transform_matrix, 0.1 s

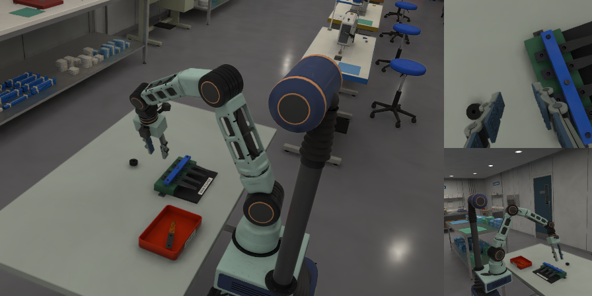R 484 -231 959, -3 -39 -92, -100 6 0, 47. Base. Camera -122 1035 1828, 24 -83 -51, -93 -34 12
matrix: -0.060 -0.998 -0.025 0.484 -0.919 0.065 -0.389 -0.231 0.390 0.000 -0.921 0.959; gripper: 0.047
base: 0.000 0.000 0.000

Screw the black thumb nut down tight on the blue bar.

matrix: -0.089 -0.996 -0.021 0.520 -0.964 0.091 -0.249 -0.232 0.250 -0.002 -0.968 0.957
